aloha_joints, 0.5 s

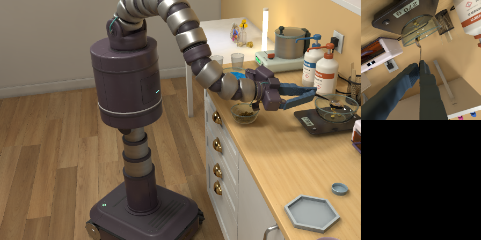R joints 10 25 10 17 95 23 -125, 832 24 151, 71 68 -16, -62 72 30, 3. Torso joints 275. Camera 1255 -1300 831, -52 69 -50, 82 57 -5
[0.177, 0.430, 0.173, 0.296, 1.655, 0.397, -2.187, 0.03, 0.275]

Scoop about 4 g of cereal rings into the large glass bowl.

[0.349, 0.469, 0.030, 0.164, 1.371, 0.435, -2.284, 0.00, 0.272]
